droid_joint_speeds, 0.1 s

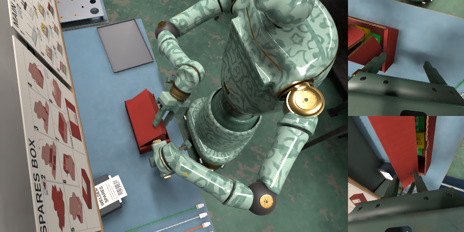R joints 73 3 -68 107 67 -111 23, 498 111 134, 54 36 -76, -81 -2 -59, 38. L joints 79 48 -68 97 117 -104 80, 534 222 64, 1 -23 -97, -3 97 -23, 100. Torso joints 243. Base. Camera 649 414 993, -22 -34 -92, -94 31 11

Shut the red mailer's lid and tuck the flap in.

[-0.16, 0.11, -0.29, 0.25, -0.73, 0.22, -0.01, 0.66, 0.00, 0.00, 0.00, 0.00, 0.00, 0.00, 0.00, 0.09, 0.000, 0.000, 0.000, 0.00]
